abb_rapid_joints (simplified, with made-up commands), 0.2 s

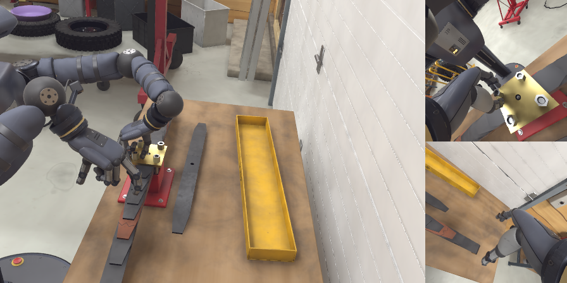R joints 108 62 -67 110 -96 99 -135, 492 -289 320, 0 0 -100, 100 0 0, 96, tips 15 -12 123, 23 106 124, 6 106 125, -10 40 66, -21 39 60. L joints 100 18 -94 78 132 -111 -119, 455 74 148, 0 0 -100, 100 -9 0, 26, tips 15 -26 124, 24 -68 125, 6 -68 125, -10 -40 66, -21 -39 59. Torso joints 600. Base. Camera 731 -984 892, -4 85 -53, 99 10 8
T_ROB_R: MoveAbsJ [107.8,62.1,-66.7,109.5,-96.3,98.8,-134.8], v10, fine, tool0;
T_ROB_R: g_MoveTo 96.0;
T_ROB_R: Set_thumb [15.1,-12.3,123.0];
T_ROB_R: Set_index [23.2,105.5,124.3];
T_ROB_R: Set_middle [6.1,106.3,125.3];
T_ROB_R: Set_ring [-10.1,40.3,66.1];
T_ROB_R: Set_little [-21.5,38.7,59.7];
T_ROB_L: MoveAbsJ [100.1,17.9,-94.4,78.0,131.7,-111.0,-118.8], v10, fine, tool0;
T_ROB_L: g_MoveTo 26.5;
T_ROB_L: Set_thumb [15.2,-26.0,124.3];
T_ROB_L: Set_index [23.8,-67.5,125.0];
T_ROB_L: Set_middle [6.3,-67.5,125.3];
T_ROB_L: Set_ring [-9.8,-40.1,65.9];
T_ROB_L: Set_little [-21.4,-39.1,59.3];
Set_torso [600.1];
Set_base [0.0,0.0,0.0];

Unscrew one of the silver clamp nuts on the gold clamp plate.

T_ROB_R: MoveAbsJ [107.8,62.0,-66.7,109.5,-96.4,98.8,-134.8], v10, fine, tool0;
T_ROB_R: Set_thumb [14.9,-12.0,123.1];
T_ROB_R: Set_index [23.1,105.6,124.2];
T_ROB_R: Set_middle [6.2,106.3,125.3];
T_ROB_R: Set_ring [-10.1,40.4,66.5];
T_ROB_R: Set_little [-20.9,38.6,60.2];
T_ROB_L: MoveAbsJ [100.9,18.7,-95.5,78.6,132.7,-109.0,-117.5], v30, fine, tool0;
T_ROB_L: g_MoveTo 17.2;
T_ROB_L: Set_thumb [15.2,-31.0,124.3];
T_ROB_L: Set_index [23.8,-63.5,125.0];
T_ROB_L: Set_middle [6.3,-62.5,125.3];
T_ROB_L: Set_ring [-9.8,-40.1,65.4];
T_ROB_L: Set_little [-20.7,-39.2,58.8];
